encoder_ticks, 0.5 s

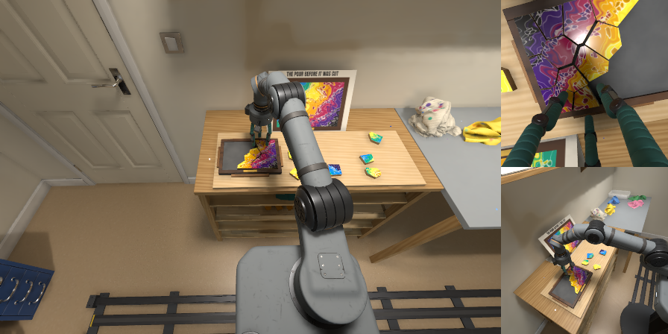R joints 2 -15 67 55 -20 69 -36, 698 102 62, -1 -1 -100, -50 87 0, 60. Torso joints 810. Base. Camera 12 167 813, 58 -2 -82, -3 -100 0
2070,1881,2807,2672,1826,2835,1641,60,810,0,0,2048

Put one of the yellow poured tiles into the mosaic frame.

2073,1879,2778,2690,1822,2849,1646,63,810,0,0,2048
